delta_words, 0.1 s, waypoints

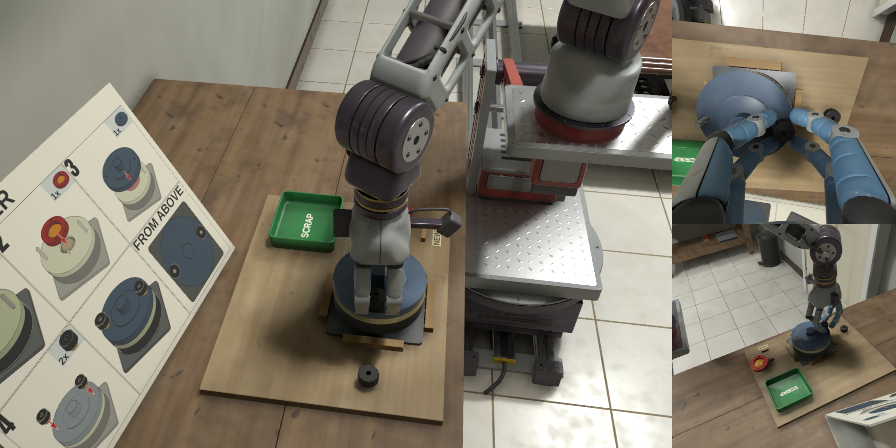R 49 631 563, 1 100 0, -4 0 -100, 14, tips 19 -15 146, 18 15 147, -18 14 146, -18 -15 147. Base. Camera 720, 0 67 74, 100 0 0

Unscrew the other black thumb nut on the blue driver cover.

R left 1 tipaway 1 cw 31 close 1t500501500i500500500m500500500r500500500 B500500500
